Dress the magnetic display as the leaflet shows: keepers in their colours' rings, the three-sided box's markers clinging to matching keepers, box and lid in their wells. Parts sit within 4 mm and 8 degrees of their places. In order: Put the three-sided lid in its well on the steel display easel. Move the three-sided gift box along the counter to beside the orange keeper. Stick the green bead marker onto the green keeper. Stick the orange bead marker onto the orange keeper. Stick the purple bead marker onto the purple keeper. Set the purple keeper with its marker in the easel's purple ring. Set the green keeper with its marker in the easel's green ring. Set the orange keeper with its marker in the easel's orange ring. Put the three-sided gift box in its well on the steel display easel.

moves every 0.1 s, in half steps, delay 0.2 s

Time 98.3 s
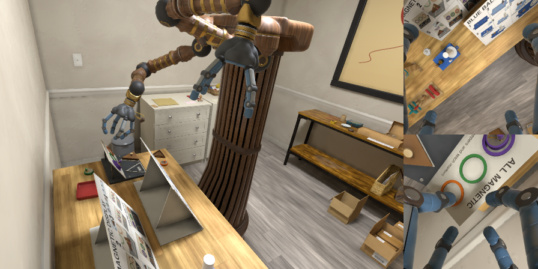C525 R388641526465589472417457465070t500455679i545500679m500545679r455500679e404575650 L520547416482598489445499584195t500610679i610500679m500390679r390500679e466487502

R441486445508542469500e484490399
R442488441509540470500e483482387
R443492439511540471500e486474379
R448504442512536477500
R456522448513532482500
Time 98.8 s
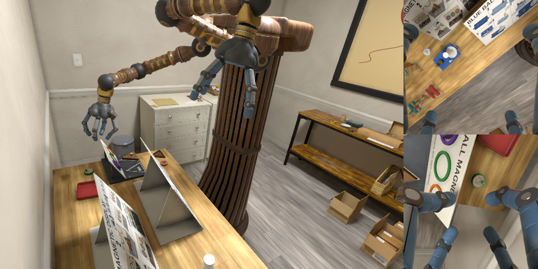C525 R374639514485598487401485496070t500455679i545500679m500545679r455500679e401573630 L520547416482598489445499584195t500610679i610500679m500390679r390500679e466487502

R462540457511528485500
R471572469507520490500
R481602482505514496500e530518428
R490612493e531528446
R496604502e530534462
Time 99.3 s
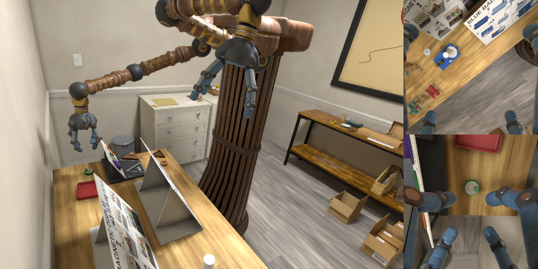C525 R363655501502600499403502523070t500455679i545500679m500545679r455500679e405571597 L520547415482598489445499584195t500610679i610500679m500390679r390500679e466487502

R500584507e524532470
R501558506e518520476
R501528506499500502500
hold
hold
